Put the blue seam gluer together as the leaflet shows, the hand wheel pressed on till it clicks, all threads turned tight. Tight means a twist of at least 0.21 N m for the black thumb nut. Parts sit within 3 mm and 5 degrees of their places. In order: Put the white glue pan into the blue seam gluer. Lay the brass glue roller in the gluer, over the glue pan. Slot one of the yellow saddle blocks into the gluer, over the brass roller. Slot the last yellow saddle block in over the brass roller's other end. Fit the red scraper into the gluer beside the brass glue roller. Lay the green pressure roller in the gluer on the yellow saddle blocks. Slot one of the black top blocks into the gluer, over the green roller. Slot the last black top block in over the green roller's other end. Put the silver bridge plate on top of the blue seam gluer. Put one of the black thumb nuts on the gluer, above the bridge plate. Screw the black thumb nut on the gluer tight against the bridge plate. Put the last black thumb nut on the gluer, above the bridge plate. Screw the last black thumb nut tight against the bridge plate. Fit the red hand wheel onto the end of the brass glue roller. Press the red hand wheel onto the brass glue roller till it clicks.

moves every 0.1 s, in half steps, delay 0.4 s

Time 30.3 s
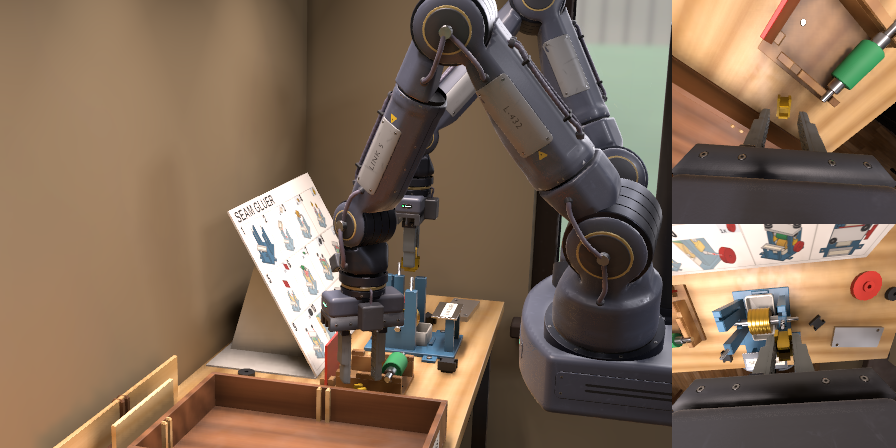C512 R536604648499600500527500596019e588487659 L511624561500600500596500530036e536497534

R502508499 L502530499
R502510499 L502526499500500500464
R503516500 L502514499
R501526502 L502504499
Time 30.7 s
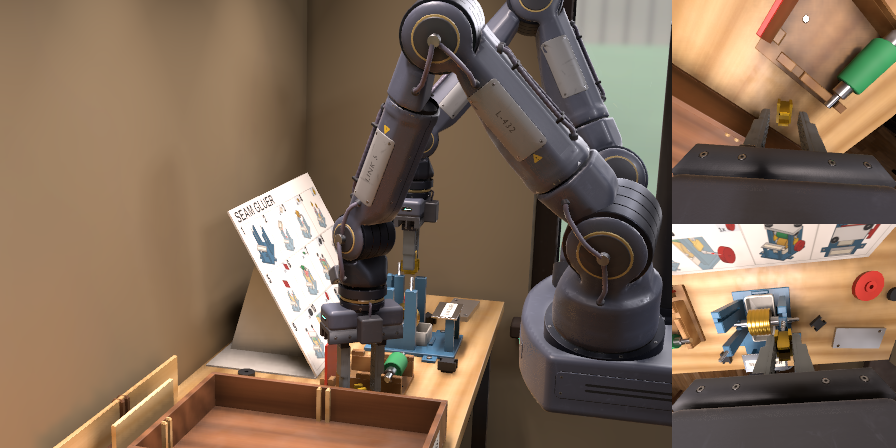C512 R535605648499600500527500596019e587488659 L510630561500600500596500530036e533499536

R502536499
R502544499
R502546499
R502540499
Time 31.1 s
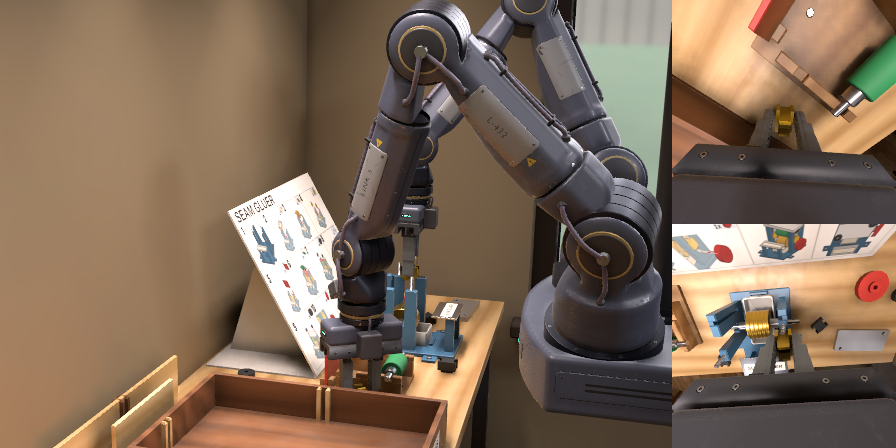C512 R535608648499600500527500596019e585489659 L510635561500600500595500530021e529503539

R502530499
R502518499e483512504
Re493508507
hold
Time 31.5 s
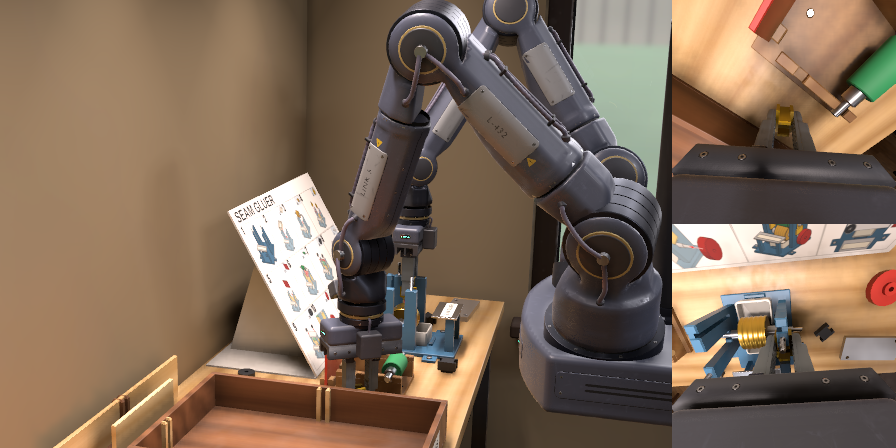C512 R535618648499600500527500596019e577493659 L510635561500600500595500530019e529503539

R502500499
hold
R502500499500500500510
R502500499500500500507
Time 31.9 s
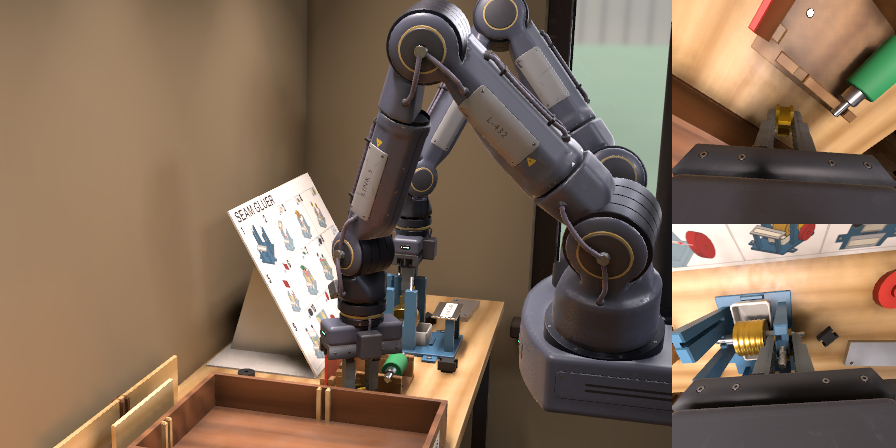C512 R535622648499600500527500596019e573495659 L510635561500600500595500530019e529503540

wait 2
R502496499 L503496500
R502484499 L503482500
R502466499 L501462502500498500500
R503438500 L504436509500496500500
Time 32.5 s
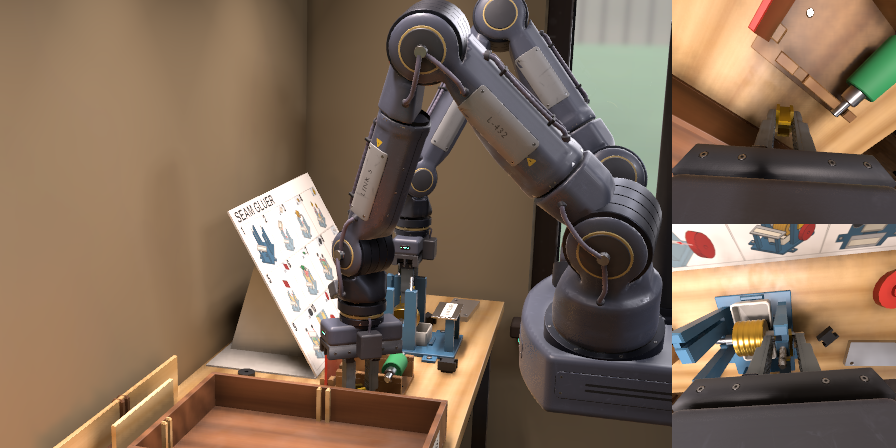C512 R535622648499600500527500596029e573495659 L510635561500600500595500530019e529503539

R503414500 L509416520500492500500
R503400500500502500500 L513408540500482500500
R506404505499506498509 L519416558500474500500
R521444527495526493500 L522432573499468498500
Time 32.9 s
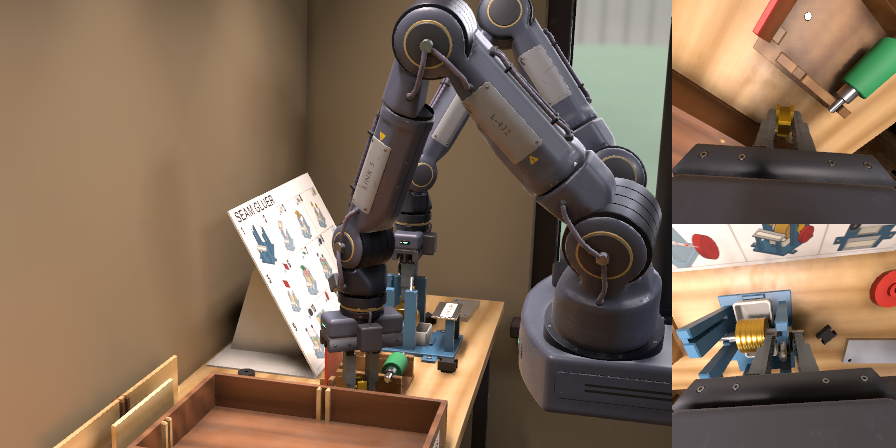C512 R535618648499600500527500596026e576493659 L510631562500600500595500530019e532500537

R536488548493546490500 L525446580499466498500
R543530558490554490500 L527460586500464500500
R545558556490556490500 L527470586500462500500
R543572553492554489500 L525474583500464500500
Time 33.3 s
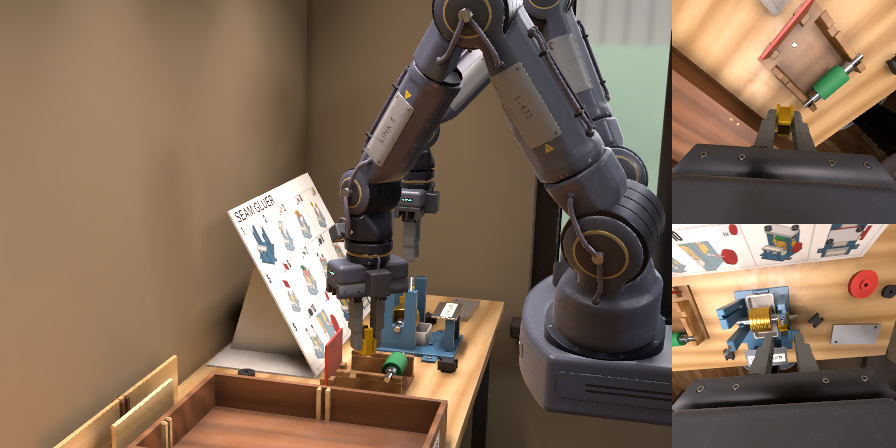C512 R536598649500600500529500596026e592486660 L513612570499600500591500542019e544491535

R541576551492550489500 L526478582503464500500
R538572547491546491500 L527478584503462500500
R533560540493540493500 L527480584500462500500
R524542527497530495500 L527484584500464500500
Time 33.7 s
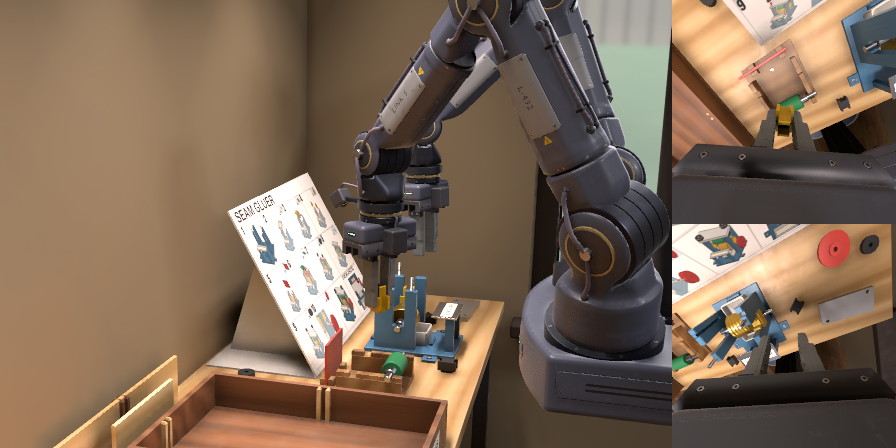C512 R544603660506600492563502578035e595487663 L518603588500600499576501565019e550488544

R514526517498518497500 L526490582500464500500
R506510505499508498500 L524504576501466502500
L520522567503470500500
L513532542502480499500
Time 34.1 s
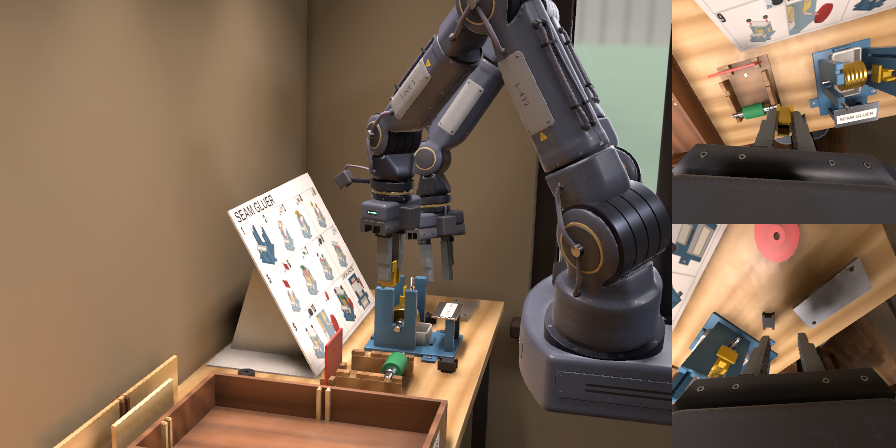C512 R552619671509598483586501551035e587494671 L524598607500600499554501584019e553488555

L506532515
R502498499 L502518499
L500506497501500502500
hold
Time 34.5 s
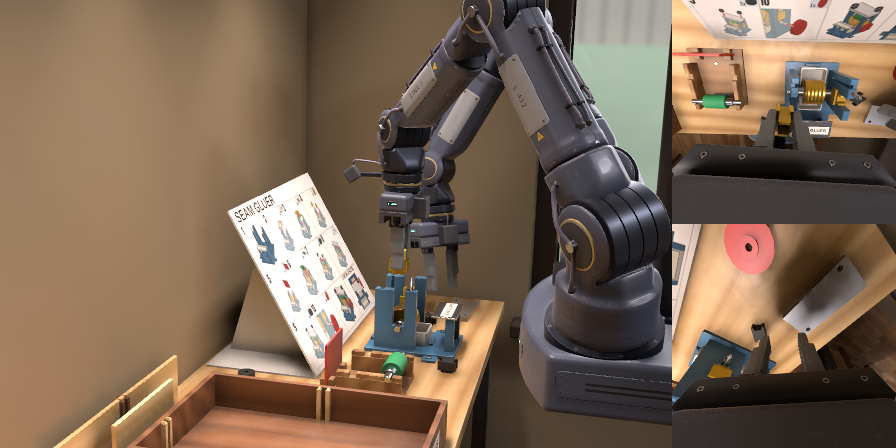C512 R554622673509598481590500543035e585496673 L529599624500600499531501595019e557492569

hold
hold
R500498497
L502498496
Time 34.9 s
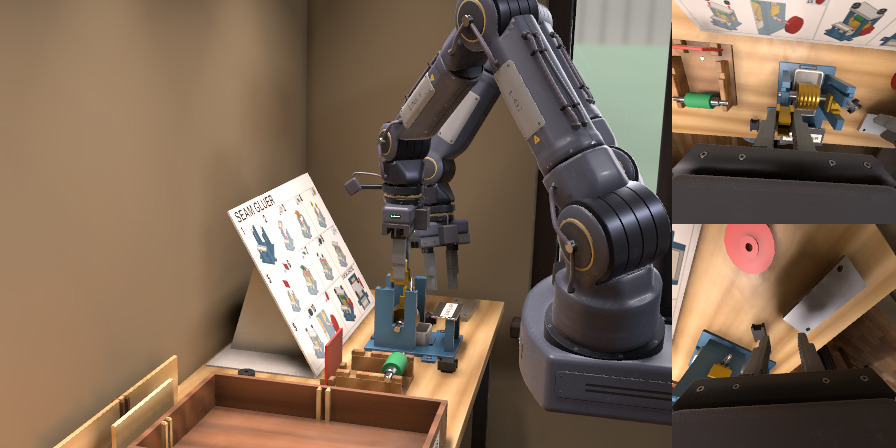C512 R554622673509598481590500543035e585496673 L530604627500600500528500596019e556495573

R499498496 L501498494
hold
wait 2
L502502499
L503506500
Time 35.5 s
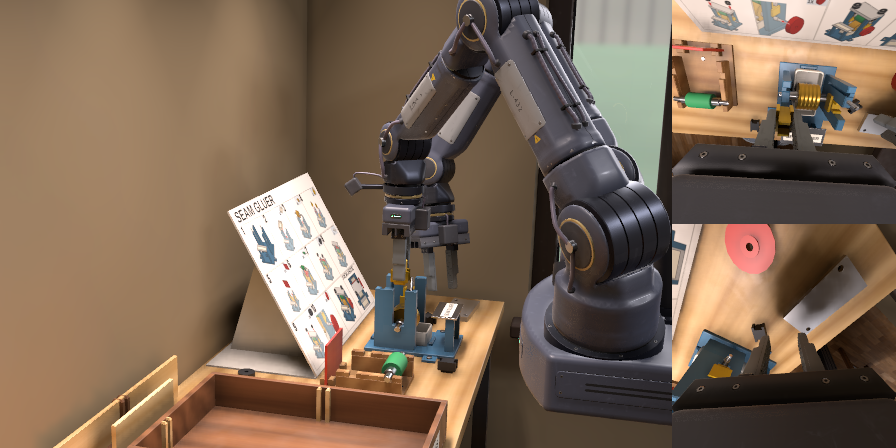C512 R554622673509598481590500543035e585496673 L530604626500600499528501596019e556494573

L502508499502500499500
L502508499
L500508497
L503508498
L503516498
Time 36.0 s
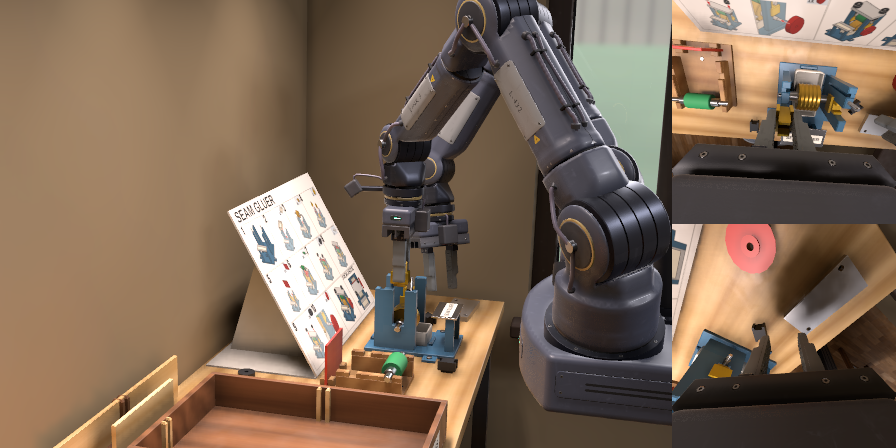C512 R554622673509598481590500543035e585496673 L530605627500600499528501596019e556495573

L502526499
L500538497
L500544497
L502544499
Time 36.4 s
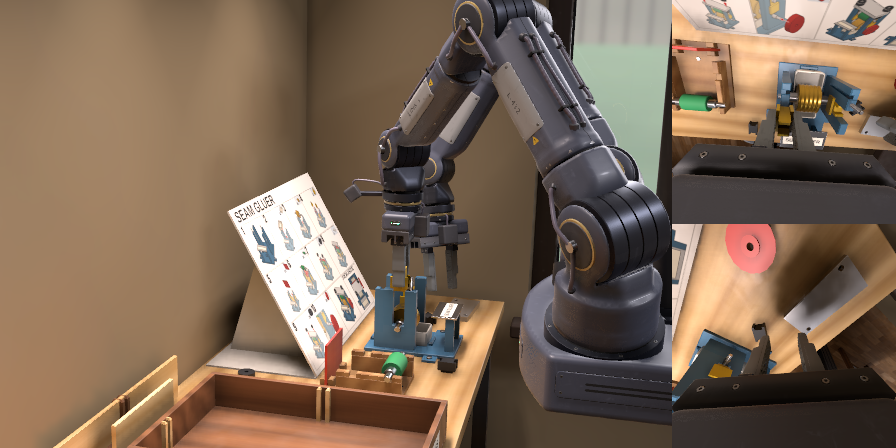C512 R554622673509598481590500543035e585496673 L530607627500600500528500596019e555496574

L502542499
L500530497
L500516497
L500506497
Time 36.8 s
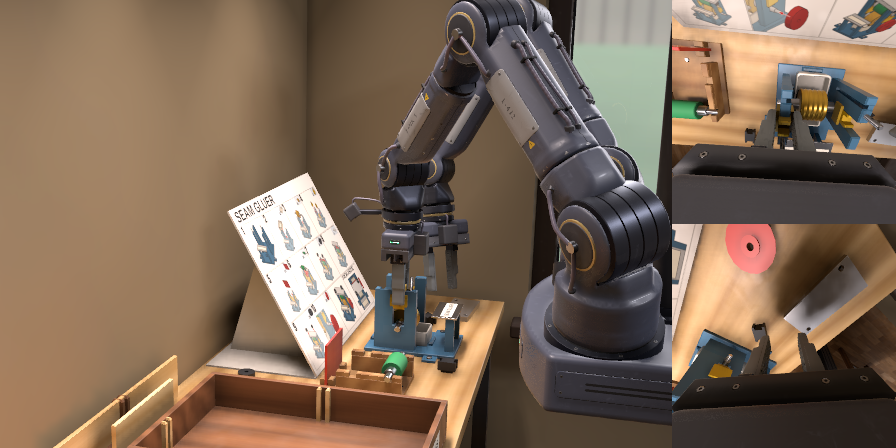C512 R554622673509598481590500543035e585496673 L530616627501600500528500596019e553499578

hold
L502500499
hold
L502500499500500500510
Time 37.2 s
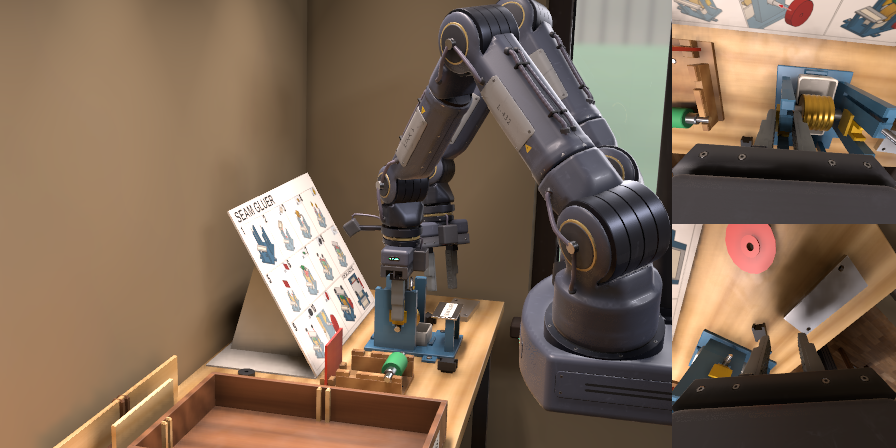C512 R554622673509598481590500543035e585496673 L530622627500600500528500596019e551503581

L502500499500500500507
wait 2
L502496499
L502482499
L500466497
L500440497
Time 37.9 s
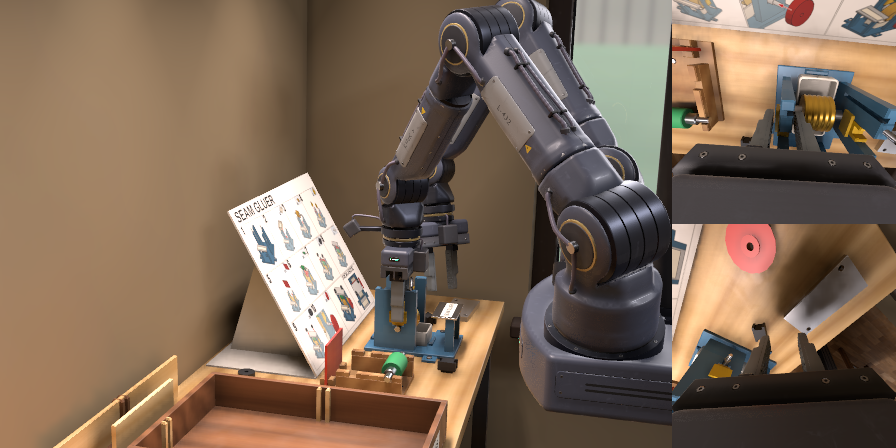C512 R554622673509598481590500543035e585496673 L530622627500600500528500596029e551503582

L502416496
L503404498
L501400494500504500495
L498414477500518500500
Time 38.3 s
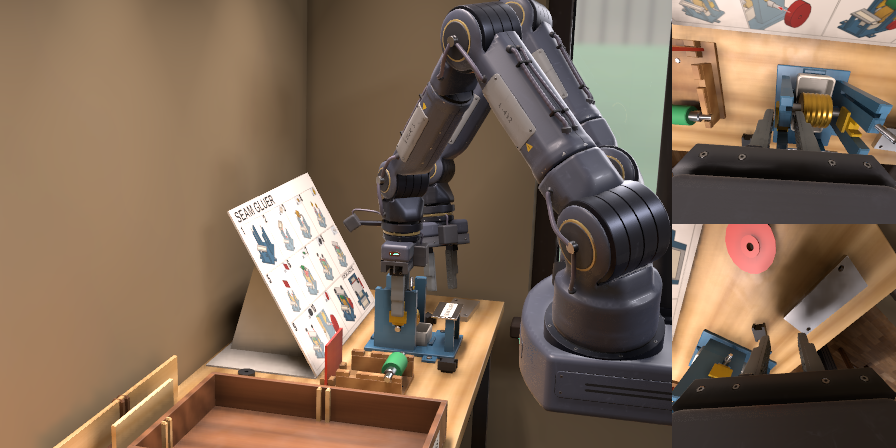C512 R554622673509598481590500543035e585496673 L530619627500600500528500596026e552501580

L497434458500536500500
L495474442500550500500
L494510436500558500500
L485530434500562500500
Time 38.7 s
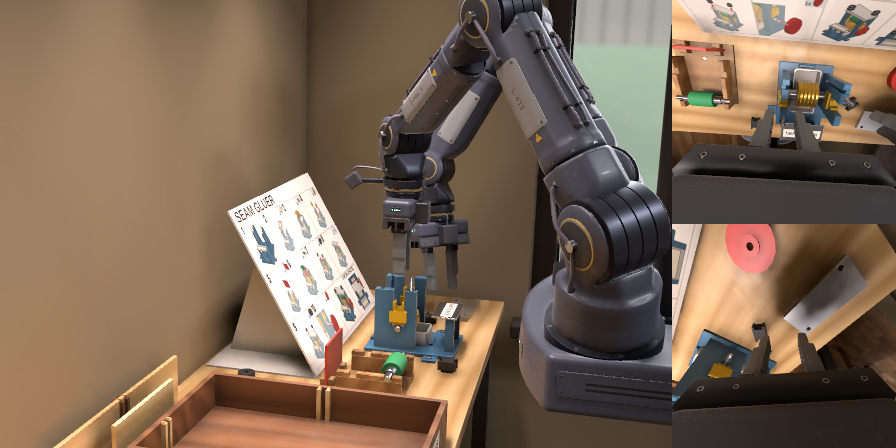C512 R554622673509598481590500543035e585496673 L530598626500600500529500596026e557492570

L477536440500562500500
L469536443500564500500
L461534449500562500500
L453532455500562500500
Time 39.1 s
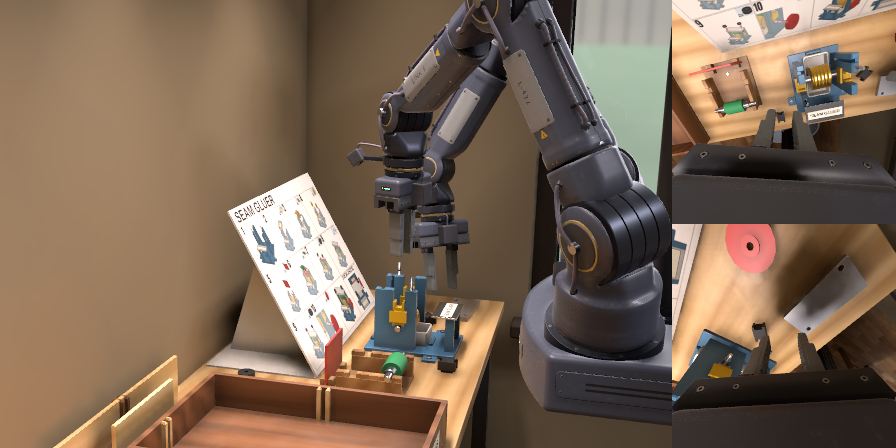C512 R554622673509598481590500543035e585496673 L528592615500600500560500580021e556488557

L445532458500564500500
L441532461501564502500
L439534462501562502500
L444534466498556501500
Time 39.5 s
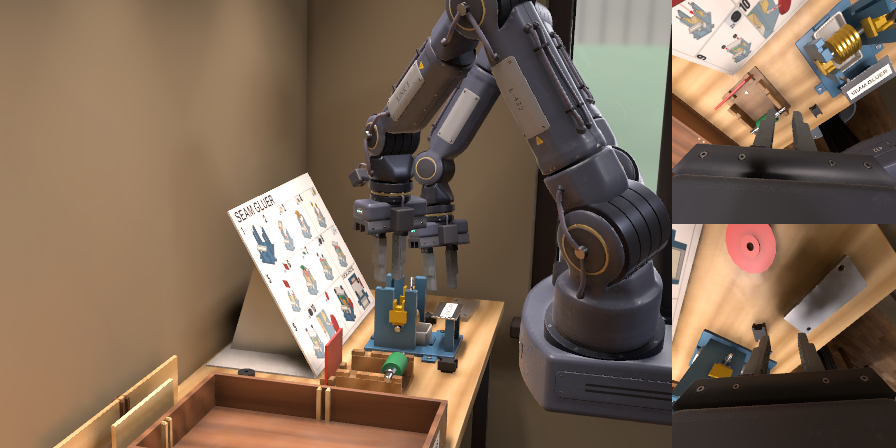C512 R554622673509598481590500543035e585496673 L522600603500600500590499544021e548490550

L452536470498550501500
L470534482501530502500
R502498499 L487528492501512502500
L498516497500504500500
